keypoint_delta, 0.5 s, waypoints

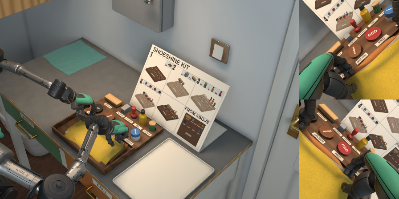R -131 1126 1070, 1 100 1, 57 -1 82, 19, tips 15 29 125, 24 63 126, 6 63 126, -10 40 66, -22 39 60. L -263 1127 1213, 0 100 0, -79 0 -61, 20, tips 15 -29 124, 23 -65 125, 6 -64 126, -10 -40 66, -21 -39 60. Base. Camera 1172, 0 65 76, 100 -1 0

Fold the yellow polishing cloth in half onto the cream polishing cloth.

R481487487500499504495500496t500503500i500499500m500498500r500500501l501500500 L485489483510499510488499492t501488498i499507499m500508498r500500499l500500499 B500500500
